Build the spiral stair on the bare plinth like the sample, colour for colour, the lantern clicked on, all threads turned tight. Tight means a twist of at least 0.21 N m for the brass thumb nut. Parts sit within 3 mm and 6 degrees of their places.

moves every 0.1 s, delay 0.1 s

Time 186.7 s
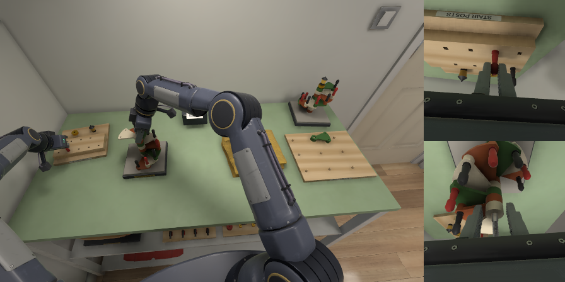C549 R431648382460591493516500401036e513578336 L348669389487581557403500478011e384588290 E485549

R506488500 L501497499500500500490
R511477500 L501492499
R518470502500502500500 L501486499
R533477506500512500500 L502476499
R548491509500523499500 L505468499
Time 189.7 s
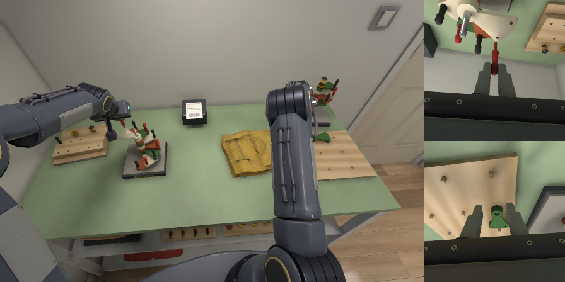C549 R602668407540592499501501600036e544579342 L417632391487581557403500478010e422550286 E485549

R534505502500520499500
R523503502500514500500
R516502500501510500500
R508500500
hold
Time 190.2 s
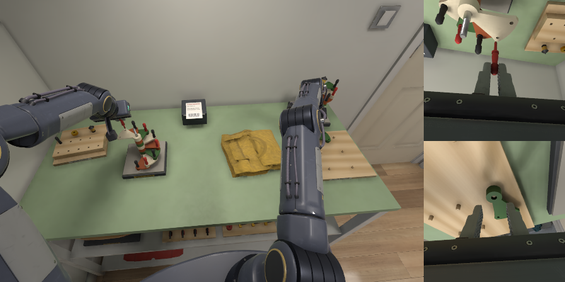C549 R616671408538591487531500595036e557598348 L417632391487581557403500478010e422550286 E485549

hold
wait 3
R498498499 L498500498
hold
hold
R499499498
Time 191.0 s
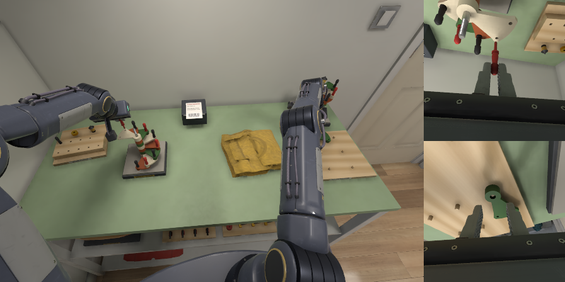C549 R616671409539591488531500595036e558598348 L416632391487581557403500478010e422550286 E485549

hold
L499500499
L498501500499500499500
L498502500497500499500
L498502500497500499500
L500502499
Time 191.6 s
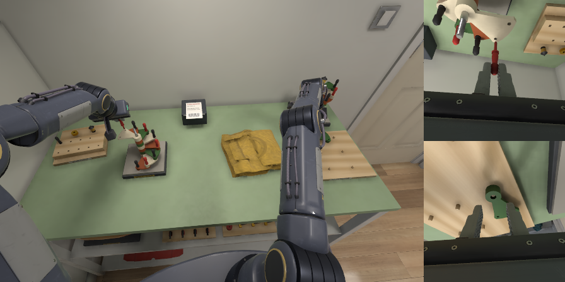C549 R616671408539591488531500595036e558598348 L416633391488583555403500478010e421551287 E485549

L500503499
L500505499
L499505499
L499505498
L499505498
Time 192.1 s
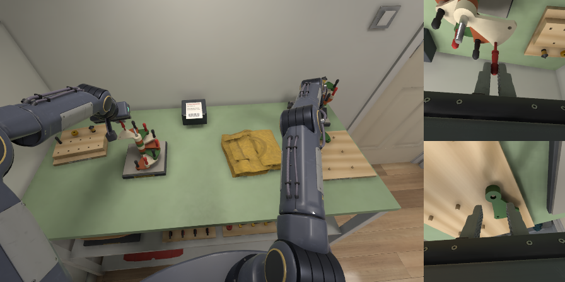C549 R616671408539591488531500595036e558598348 L416635391488583554403500478010e421552288 E485549

L500505498
L500505499
L500505499
L500506498
L500505498
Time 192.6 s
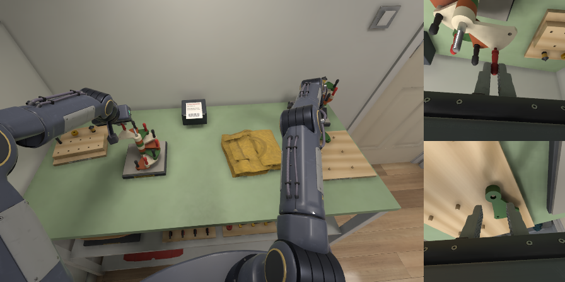C549 R616671408539591488531500595036e558598348 L416638391488583554403500478010e421553289 E485549

L500504499
hold
hold
hold
R499502499 L500500499500500500515
R499507499
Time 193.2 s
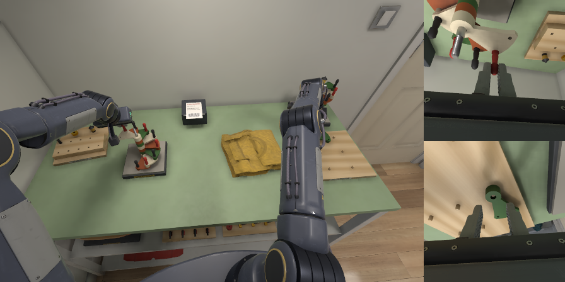C549 R616671408539591488531500595036e558598348 L416640391488583554403500478010e421553290 E485549

R499515499
R499520498
R500518498 L499499499
R500511498500500500481
R499504499
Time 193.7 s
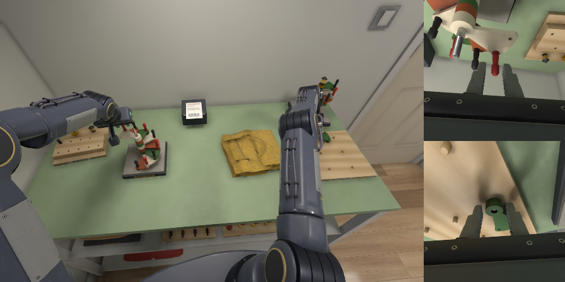C549 R616679408539591488531500595036e558602349 L416640391488583554402500478025e421553290 E485549

hold
R499499499
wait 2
L500498498
L500495496
R500498499500500500490 L500490493
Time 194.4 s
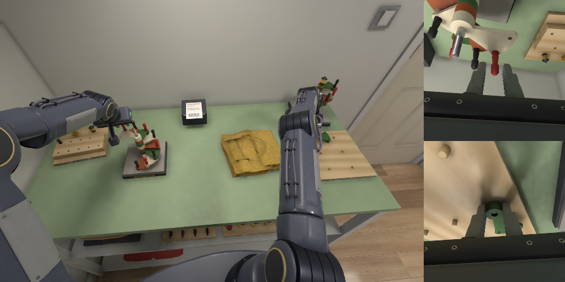C549 R616680408539591488531500595025e558603349 L416640391488583554403500478025e421553290 E485549

R500493499 L496485490500499500500
R499487498 L488482489
R498475498500499500500 L468490494500497500500
R494466498500497499500 L449500502501495500500
R480460498500489499500 L438508508501494500500
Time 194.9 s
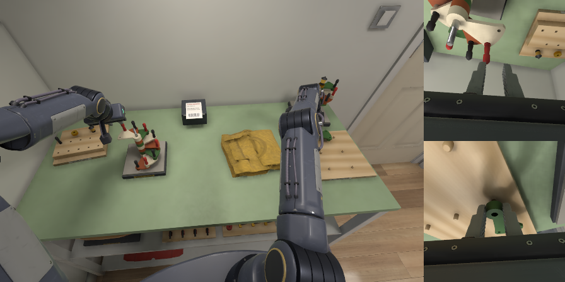C549 R616675408538591488530500595025e558600348 L411633388486583554403500476025e419550285 E485549

R464459496500481500500e463448487 L437509509501495500500
R454457494500476501500 L435508508501495500500
R453457493500475502500 L437508508501495501500
R451457493499473503500 L438507509501494501500
R451458494499473504500 L439509508501494501500
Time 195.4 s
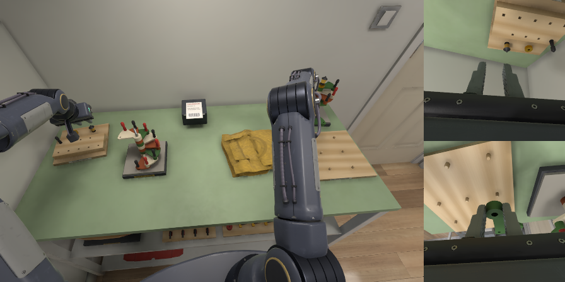C549 R599654407540592501498500600025e543574339 L378638393481582554406500466025e406561289 E485549

R450459494499474505500 L440515508501494500500
R449459493498473505500 L442522508501495500500
R444466492497471506500 L447530507501495501500
R440475491496468506500 L454534506502496501500
R436486490495466506500 L462534505501496501500
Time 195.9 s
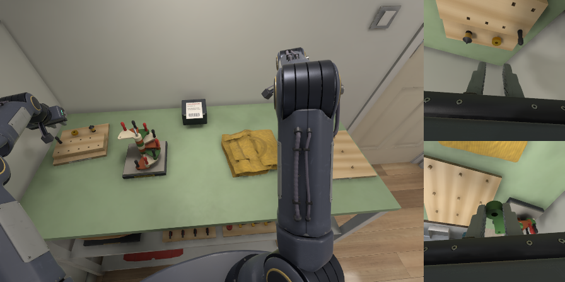C549 R572633404528595516450500587025e539553322 L348647397476582552409500457025e395580297 E485549

R434494490494465506500 L470528504501497501500
R434499489494465505500 L482518503
R434499489495464504500 L489511501
R434499488496464502500 L495504500
R435500489498465501500 L499501500500499500500
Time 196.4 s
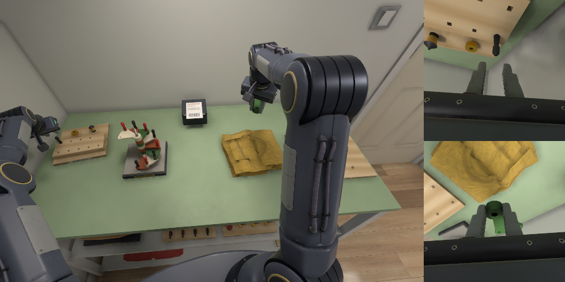C549 R538630399508598518409500541025e539547314 L334660399473581552411500454025e391599303 E485549

R435500490500465500500
R435500490502464500500 L502498499
R434499490504464501500
R434499490506464502500
R435499490506465504500
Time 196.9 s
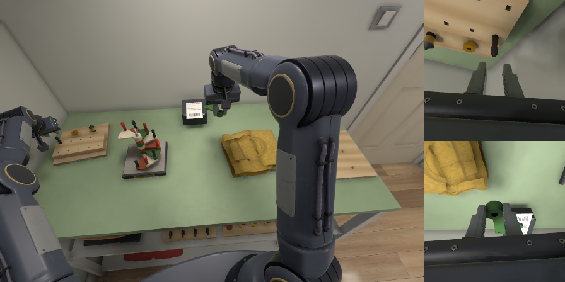C549 R503630394496598520403500477025e534547313 L333661400473581552412500453025e391601303 E485549

R434499489507465505500e488505505
R435498490507466505500e488507508
R433497489506465506500e488511513
R434497488504464506500e487516518
R436498487503465506500
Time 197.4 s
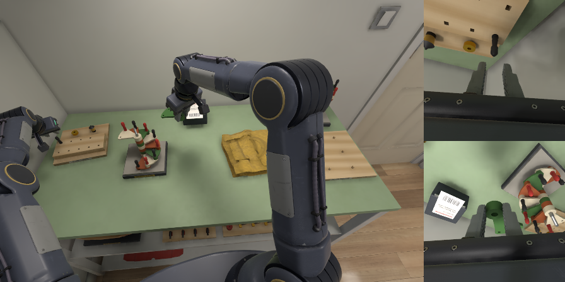C549 R469629389475594522435500424025e528550316 L334661400473581552412500453025e391601303 E485549

R438498487502466505500
R444497488501469504500
R453498490501474503500
R463498491500479501500
R475498493500485501500
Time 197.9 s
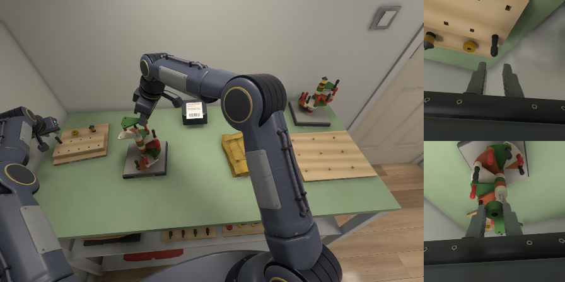C549 R438629383460591505487500401025e517562326 L334661399473581552412500453025e391601303 E485549

R485499495500491501500
R495499498500496501500
hold
hold
hold
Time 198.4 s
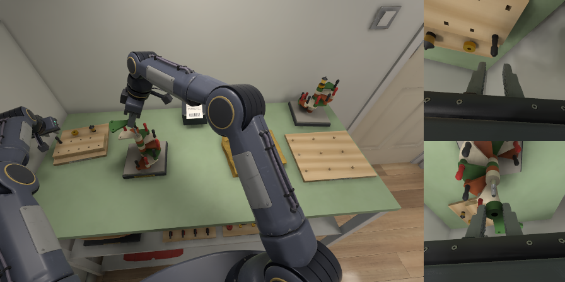C549 R430629382459591499502500400025e511568328 L334661399473581552412500453025e391600303 E485549

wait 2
L503498499
R502500499
L503498499
R502499500
hold
